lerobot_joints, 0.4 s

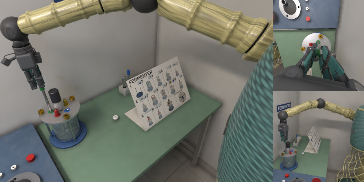R joints 108 -1 55 52 -52 -76 -15, 939 109 353, -1 0 -100, 84 -54 -1, 17. Torso joints 750. Base. Camera 208 408 784, 46 -66 -59, -83 -56 -2
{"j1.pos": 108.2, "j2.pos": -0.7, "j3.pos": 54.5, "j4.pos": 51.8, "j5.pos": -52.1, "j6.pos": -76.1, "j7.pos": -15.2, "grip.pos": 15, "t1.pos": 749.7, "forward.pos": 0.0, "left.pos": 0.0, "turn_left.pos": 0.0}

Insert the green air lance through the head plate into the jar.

{"j1.pos": 107.6, "j2.pos": -1.0, "j3.pos": 54.1, "j4.pos": 51.6, "j5.pos": -52.2, "j6.pos": -75.5, "j7.pos": -15.3, "grip.pos": 0, "t1.pos": 749.6, "forward.pos": -0.1, "left.pos": 0.0, "turn_left.pos": 0.0}
